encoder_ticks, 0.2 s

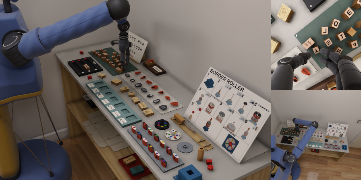R joints 116 19 -116 108 -66 18 115, 709 -4 50, 0 0 -100, 47 88 0, 24, tips 0 -24 177, 15 23 178, -15 23 178. Torso joints 535. Base. Camera 147 -1937 1065, 27 81 -52, 95 -32 0
3367,2261,726,3273,1291,2252,3356,24,0,-24,177,15,23,178,-15,23,178,535,0,0,2048

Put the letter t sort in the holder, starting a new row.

3363,2261,726,3273,1292,2249,3363,25,0,-24,177,15,23,178,-15,23,178,535,0,0,2048
